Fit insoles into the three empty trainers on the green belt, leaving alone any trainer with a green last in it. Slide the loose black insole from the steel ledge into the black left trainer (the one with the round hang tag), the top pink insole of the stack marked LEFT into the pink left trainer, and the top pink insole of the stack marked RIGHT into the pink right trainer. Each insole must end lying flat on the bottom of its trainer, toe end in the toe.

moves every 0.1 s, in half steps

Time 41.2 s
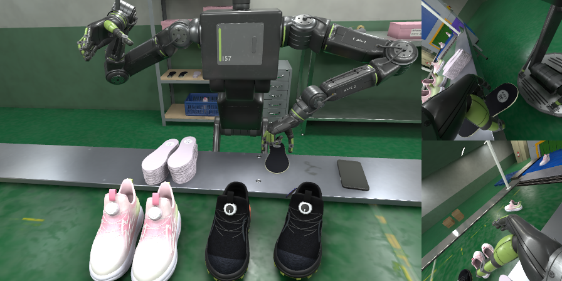C527 R427528449546540421413504451096t515488623i521606624m504606625r487607622l472604602e399567539 L553626472498599490598500482055t515501624i515406625m506456574r490460566l479461559e646550480

L497506476500502500500
L497504481
hold
hold
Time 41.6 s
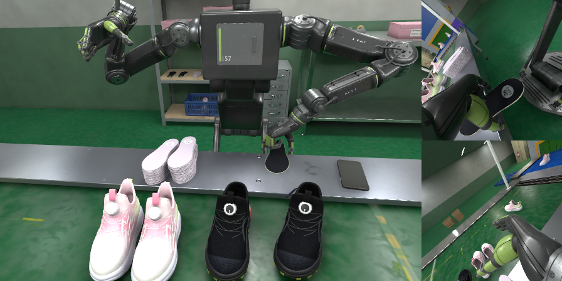C527 R427528449546540421413504451096t515488623i521606624m504606625r487607622l472604602e399567539 L552627469498599490598500481055t515501624i515406625m506456574r490460566l479461559e645550478

hold
hold
hold
L501500502
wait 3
Lt500487500i500513500
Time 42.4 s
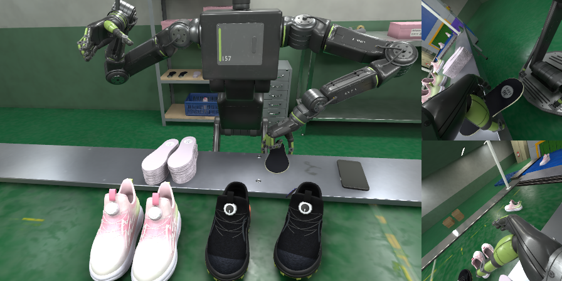C527 R427528449546540421413504451096t515488623i521606624m504606625r487607622l472604602e399567539 L552627469498599490598500481055t515501624i515406625m506456574r490460566l479461559e645551478

hold
Lt500488500i500512500
Lt500496500
Lt501496500i501506500
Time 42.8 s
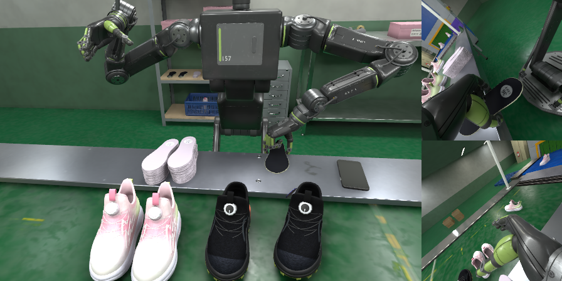C527 R427528449546540421413504451096t515488623i521606624m504606625r487607622l472604602e399567539 L552627469498599490598500481038t515490624i515418625m506456574r490460566l479461559e645551478

Lt501484499i502517498m500500497r500500498l500500498
Lt502472496i503527495r500500497
Lt502471495i503527494m500500497l501500497
Lt501474494i502524494m500500497r500500497
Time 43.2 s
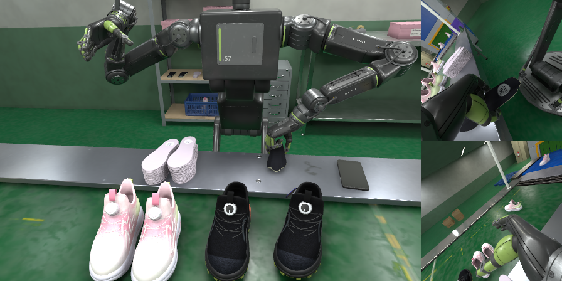C527 R427528449546540421413504451096t515488623i521606624m504606625r487607622l472604602e399567539 L552627469498599490598500481016t516475623i517434623m506456570r490460563l479461557e645551478

Lt500485497i500513498m500500497r500500497l501499498
Lt500494499i499506500m500500497l500500498
Lt500500501i500499501m500500497r500500497l500500498
Lt500501500i500498500l500500498
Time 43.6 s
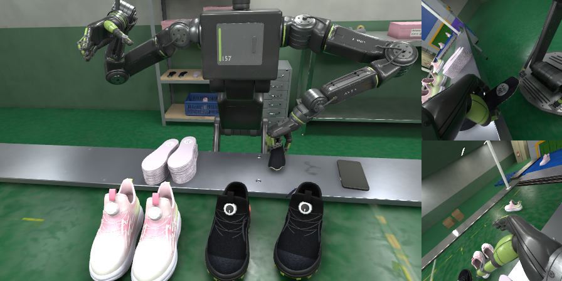C527 R427528449546540421413504451096t515488623i521606624m504606625r487607622l472604602e399567539 L552627469498599490598500481018t515477624i516432625m506456566r490460560l479460554e645551478

L502496499t500502500i500498500r500499498
L500490500t500501500i499500500m500500501l500499499
L501484502t500499500i500502500m500500503r500499501l500500501
L501480502t500498500i500503500m500500504r500500502l501500502
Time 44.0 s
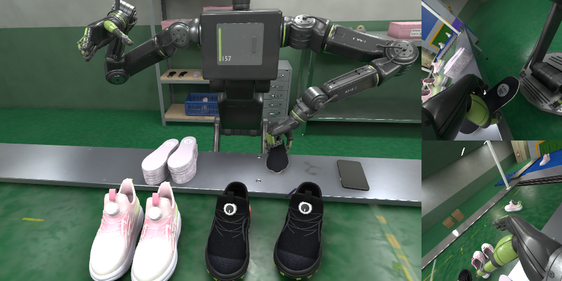C527 R427528449546540421413504451096t515488623i521606624m504606625r487607622l472604602e399567539 L553625469498599490598500481029t515485624i515425625m506456567r490459559l478460554e646550479

L500480500t500497500i500502500m500500501r500500501l500500501
L500482500t500498500i500501500m500500498r500500499l500500499
L500484500t501487499i502511499m500500505r500500505l500501504
L500484500t502476496i503524495m500500504r500500503l501501502
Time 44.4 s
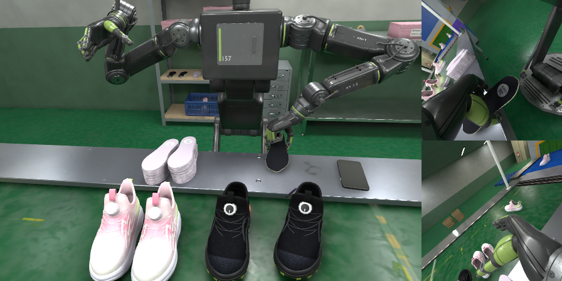C527 R427528449546540421413504451096t515488623i521606624m504606625r487607622l472604602e399567539 L552622469498599490598500481028t515484624i515425625m506456569r490459562l478461556e646548479

L502484499t503467492i504532491m500500501r500499500l501499500
L502484499m500500497r500500497l501499498
L500482500t501476493i503522493m500500497r500500497l500499498
L501480502t500481494m500500497r500500497l500500498
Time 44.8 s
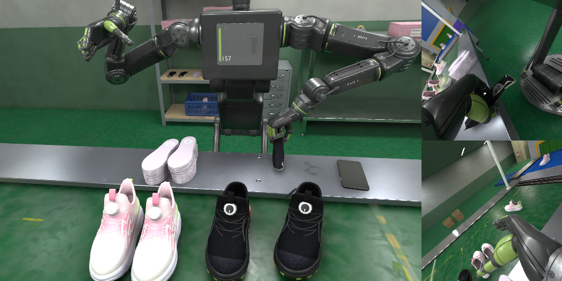C527 R427528449546540421413504451096t515488623i521606624m504606625r487607622l472604602e399567539 L552618469498599490598500481000t518464621i517444621m506456564r490459560l479460554e647547480

L503476493t499483495i502516495m500499498
L503470479t499484495i502515495r500499497l500499498
L503464467t500484495i502514495l500499498
L506460461t501484494i503515494
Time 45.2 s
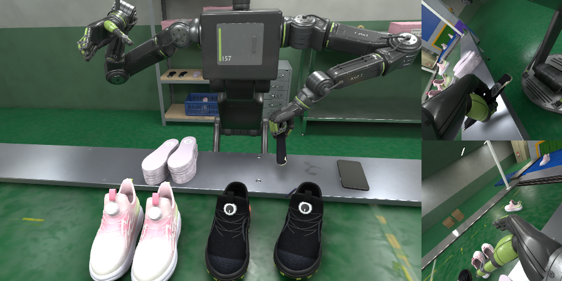C527 R427528449546540421413504451096t515488623i521606624m504606625r487607622l472604602e399567539 L553611464498599490598500481000t516460621i517448622m506455563r490458557l478459552e647544480

L508458457t501485495i502513495r499499499l500499499
L506454454t501489497i502510497r499499499
L506454454t500493498i501506498
L506456456t500497500i500503499r500499499
